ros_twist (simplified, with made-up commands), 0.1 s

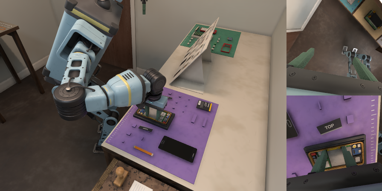R 379 -444 31, 0 0 -100, -89 46 0, 42. L 345 429 208, 0 0 -100, 0 -100 0, 110. Base. Camera 332 -1022 689, 0 74 -68, 100 0 0

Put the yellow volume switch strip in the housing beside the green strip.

right_twist: {linear: {x: 0.001, y: 0.001, z: 0.012}, angular: {x: 0.00, y: 0.00, z: 0.00}}
right_gripper: {position: 0.052}
left_twist: {linear: {x: 0.000, y: 0.000, z: 0.000}, angular: {x: 0.00, y: 0.00, z: 0.00}}
left_gripper: {position: 0.110}
cmd_vel: {linear: {x: 0.000, y: 0.000}, angular: {z: 0.00}}
